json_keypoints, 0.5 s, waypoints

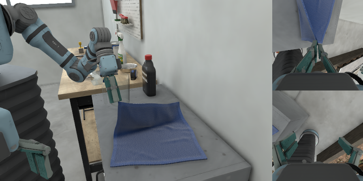R 553 -212 1126, 0 0 -100, 0 -100 0, 120. L 441 231 1082, 38 -28 -88, 68 -57 47, 2. Camera 835 -284 1391, -47 79 -41, 87 49 -5
{"right": {"points": [552.9, -212.1, 1246.3, 552.9, -142.2, 1126.3, 552.8, -282.1, 1126.4]}, "left": {"points": [395.6, 264.1, 1188.2, 448.6, 224.5, 1087.5, 433.4, 237.3, 1077.0]}}

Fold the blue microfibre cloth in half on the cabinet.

{"right": {"points": [552.9, -211.9, 1246.4, 552.8, -141.9, 1126.4, 552.8, -281.9, 1126.4]}, "left": {"points": [416.9, 229.6, 1171.0, 468.0, 179.7, 1073.7, 452.7, 195.6, 1060.9]}}
